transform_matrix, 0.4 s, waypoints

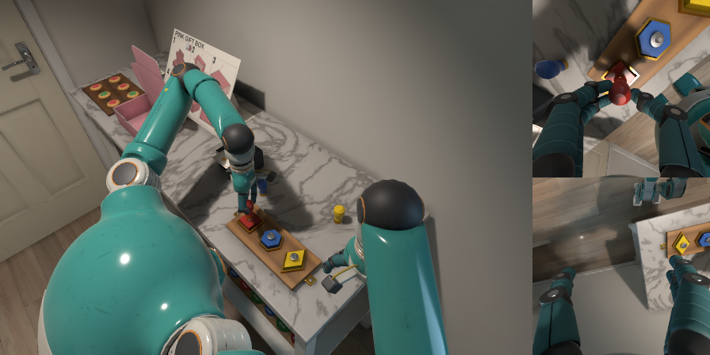R 330 -299 1141, 0 0 -100, 0 100 0, 126, tips 0 -75 146, 12 74 147, -12 74 147. L 326 117 965, 0 -1 -100, -65 -76 1, 22, tips 0 19 145, 12 -19 146, -12 -20 146. Base. Camera 89 -449 1702, 33 61 -72, 85 -52 -6
right matrix: -1.000 0.000 0.000 0.330 0.000 1.000 0.000 -0.299 0.000 0.000 -1.000 1.141; gripper: 0.126; thumb: 0.000 -0.075 0.146; index: 0.012 0.074 0.147; middle: -0.012 0.074 0.147
left matrix: 0.758 -0.652 -0.003 0.326 -0.652 -0.758 -0.005 0.117 0.001 0.006 -1.000 0.965; gripper: 0.022; thumb: 0.000 0.019 0.145; index: 0.012 -0.019 0.146; middle: -0.012 -0.020 0.146
base: 0.000 0.000 0.000

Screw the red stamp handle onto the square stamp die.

right matrix: -1.000 0.000 0.000 0.330 0.000 1.000 0.000 -0.298 0.000 0.000 -1.000 1.141
left matrix: -0.063 -0.998 -0.012 0.326 -0.998 0.063 -0.005 0.117 0.005 0.012 -1.000 0.964; gripper: 0.007; thumb: 0.000 0.004 0.140; index: 0.012 -0.008 0.143; middle: -0.012 -0.009 0.142
